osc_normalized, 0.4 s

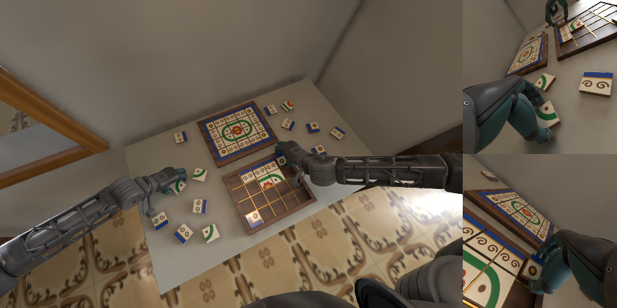R 406 -309 47, 12 -6 -99, 99 11 11, 46, tips 15 15 124, 23 76 125, 7 76 125, -10 42 57. L 445 133 25, 1 0 -100, -50 87 0, 59, tips 15 -10 124, 24 -84 126, 7 -84 126, -10 -40 66. Base. Head -19 67. Camera 215 -19 733, 37 -13 -92, -33 -95 0

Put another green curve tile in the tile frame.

[-0.003, 0.001, -0.064, 0.000, 0.000, 0.000, 0.35, 0.000, 0.000, 0.000, 0.000, 0.000, 0.000, 0.000, 0.000, 0.000, 0.000, 0.000, 0.000, -0.001, -0.001, -0.041, 0.000, 0.000, 0.000, -0.23, 0.000, 0.000, 0.000, 0.000, 0.000, 0.000, 0.000, 0.000, 0.000, 0.000, 0.000, 0.000, 0.000, 0.000, 0.000, 0.000, 0.000]
